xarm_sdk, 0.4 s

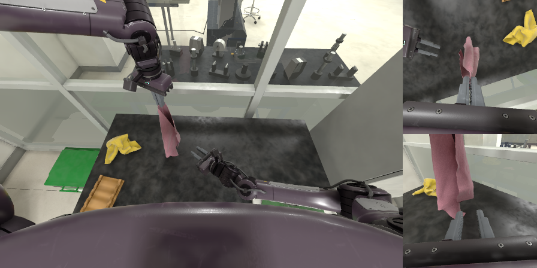R 432 25 974, 67 64 -37, 69 -72 0, 25. L 512 149 1216, 0 0 -100, 47 88 0, 2. Base. Head 0 58. Camera 125 0 1622, 53 0 -85, 0 -100 0
right.set_servo_cartesian([431.7, 25.4, 974.1, 179.8, -68.3, 44.1])
right.set_gripper_position(194)
left.set_servo_cartesian([512.3, 148.8, 1215.5, 179.7, 0.0, 152.1])
left.set_gripper_position(14)
base.move(0.0, 0.0, 0.0)
head.move(0.0, 57.9)

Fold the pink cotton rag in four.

right.set_servo_cartesian([435.8, 60.3, 970.0, 180.3, -68.1, 28.1])
left.set_servo_cartesian([512.0, 149.2, 1215.5, 179.7, 0.0, 152.0])
left.set_gripper_position(10)
base.move(0.1, 0.0, 0.0)
